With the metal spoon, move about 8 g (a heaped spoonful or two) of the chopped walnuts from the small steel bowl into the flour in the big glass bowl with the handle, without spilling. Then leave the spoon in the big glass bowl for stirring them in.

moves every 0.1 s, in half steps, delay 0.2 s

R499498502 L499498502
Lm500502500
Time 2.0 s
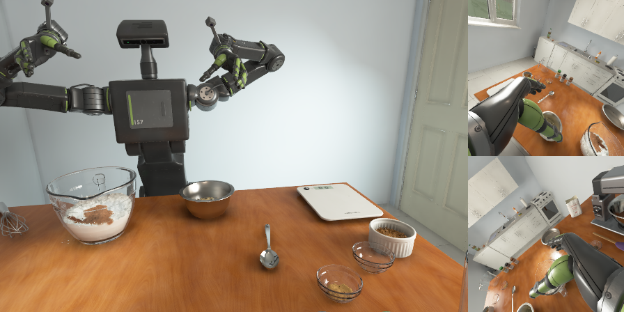C517 R389489444578540453444513418096t515488623i521606624m504606625r487607622l472604602e303510490 L491504470457558431415499552096t515512623i521394624m504394625r487393622l472396602e541488572

Li498500500m500519499r500511501l500502501
Li496500500m500544485r500542494l502524507
Li495500500m501555462r502563467l506554496
Lm502541456r503551448l507561468
Li498500500m502518469l505539455
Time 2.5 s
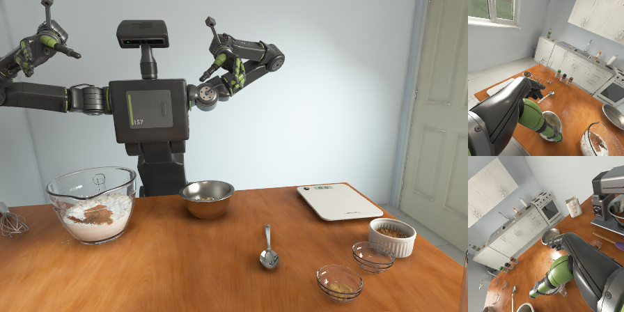C517 R389489444578540453444513418096t515488623i521606624m504606625r487607622l472604602e303510490 L490504470457558431415499552086t515512623i518395624m504428617r487423620l473411608e541488572

Lm501504487l501512465
Lm500501494l500500486
Lt500499500i500501500m500500495r500499495l500499493
L525506495504502509500t500489501i500511501
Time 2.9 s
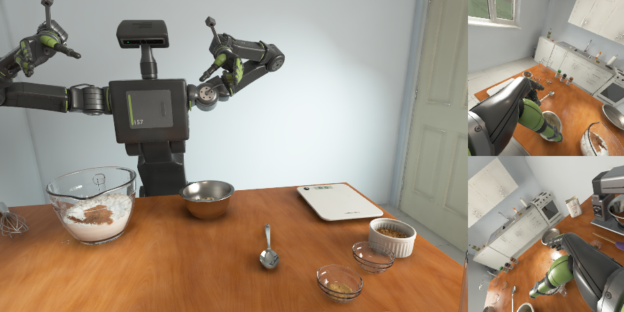C517 R389489444578540452444513418096t515488623i521606624m504606625r487607622l472604602e303510490 L491504470457558431415499552072t515512623i516395624m506456578r490461571l478462563e541488572

L564518487511506522500t500486501i500512501
L582532478514510528500t500486499i500515495r500500499
L578542469516510525500t500489493i500514488e545652433
L566548461516506520500t500487485i500513483e526634423
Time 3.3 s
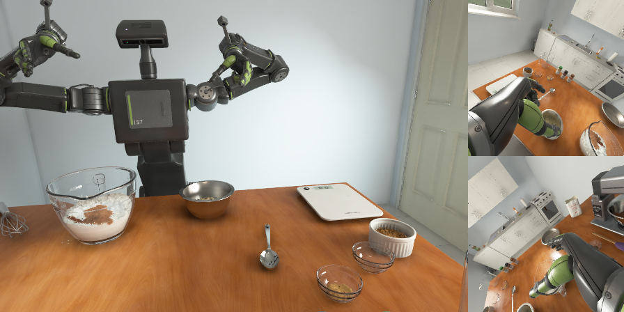C517 R389489444578540453444513418096t515488623i521606624m504606625r487607622l472604602e303510490 L499506468449557435417487555054t515501624i516406625m506456574r490460566l478461559e546499570

L560560451519504515500t501490485i501510488e511584442
L557568444522502510500t501489489i501510494e501548455
L547570441523498503500t501488495i501510499e497550435
L536574438524496497500i501505500e491556416
